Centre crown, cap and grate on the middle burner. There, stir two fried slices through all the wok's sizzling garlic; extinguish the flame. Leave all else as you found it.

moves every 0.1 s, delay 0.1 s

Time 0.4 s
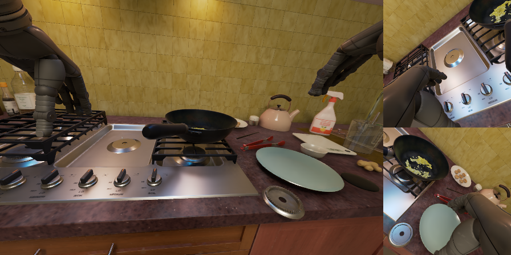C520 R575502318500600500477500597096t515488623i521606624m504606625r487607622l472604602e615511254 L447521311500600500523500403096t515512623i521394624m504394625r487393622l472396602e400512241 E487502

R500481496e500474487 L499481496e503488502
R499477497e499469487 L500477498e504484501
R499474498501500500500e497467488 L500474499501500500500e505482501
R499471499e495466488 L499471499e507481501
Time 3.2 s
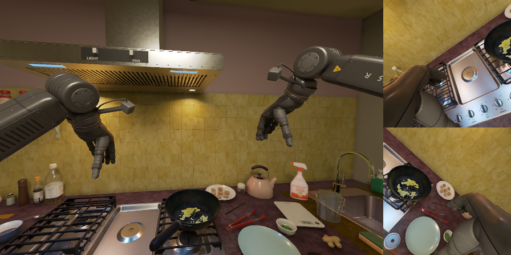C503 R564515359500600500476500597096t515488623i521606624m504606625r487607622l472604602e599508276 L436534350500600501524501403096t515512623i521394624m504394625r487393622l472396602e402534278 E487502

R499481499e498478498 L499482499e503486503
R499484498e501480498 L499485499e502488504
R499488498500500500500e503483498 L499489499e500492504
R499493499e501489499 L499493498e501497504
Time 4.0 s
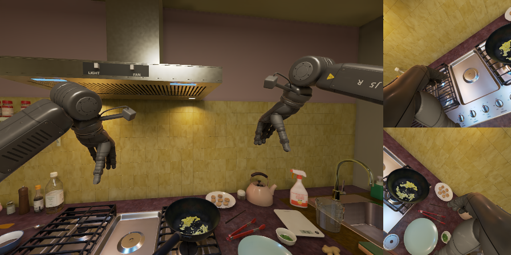C502 R564518361500600500476500597096t515488623i521606624m504606625r487607622l472604602e598508276 L436537352500600499524499403096t515512623i521394624m504394625r487393622l472396602e403540283 E487502

hold
E501504
E504523
E509554
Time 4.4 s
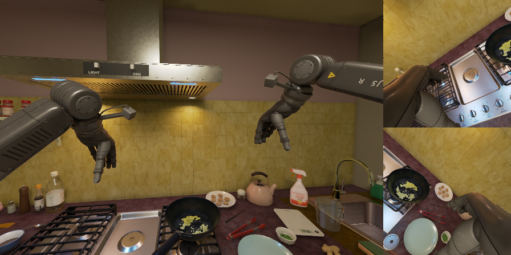C503 R564517361500600500476500597096t515488623i521606624m504606625r487607622l472604602e599507276 L436537352500600500524500403096t515512623i521394624m504394625r487393622l472396602e404540283 E487503

E514588
E518613
L499498498 E520624
E519618
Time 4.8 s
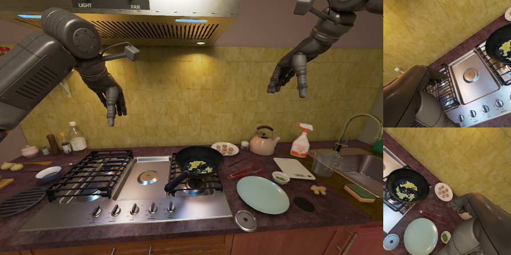C524 R572509357500600500482500598096t515488623i521606624m504606625r487607622l472604602e601499269 L444528356500600500517500402096t515512623i521394624m504394625r487393622l472396602e407531289 E490524

E515595
E510560
hold
hold
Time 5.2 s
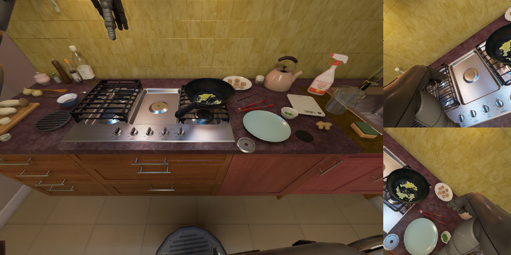C546 R580501355500600500489500599096t515488623i521606624m504606625r487607622l472604602e604491266 L452520362500600500511500401096t515512623i521394624m504394625r487393622l472396602e411523298 E494546

hold
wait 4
R499498498
R499497498500501502500
R500496498501503505500
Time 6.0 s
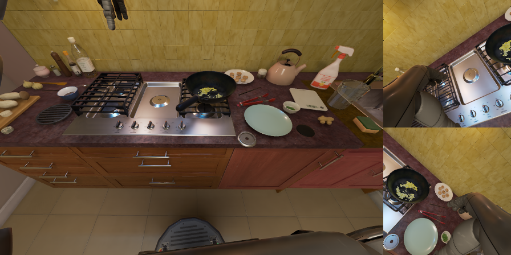C548 R581500354499600500490500599096t515488623i521606624m504606625r487607622l472604602e604491265 L453520363500600500510500401096t515512623i521394624m504394625r487393622l472396602e412523299 E494548

R501496498503504507500
R502494497504506510500e507502491
R502493497504507513500e508502489
R502491496504508516500e510505489
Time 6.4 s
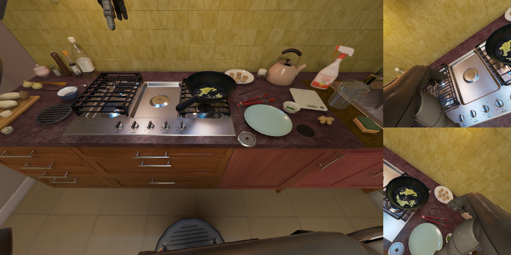C548 R582499354490599504496496600096t515488623i521606624m504606625r487607622l472604602e606492263 L453520363500600500510500401096t515512623i521394624m504394625r487393622l472396602e412523299 E494548

R502490496504509519500e512507488
R503489496505510521500e513508486
R504487496505511525500e515510484
R505485495504511529500e517513484
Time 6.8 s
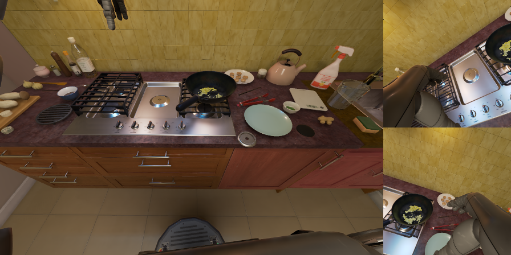C548 R582495354464592513511490599096t515488623i521606624m504606625r487607622l472604602e611494258 L453520363500600500510500401096t515512623i521394624m504394625r487393622l472396602e412523299 E494548

R506482494504511532500e517514483
R507481494503511535500e518517483
R508479493502511538500e519520483
R510477493501510541500e519522484
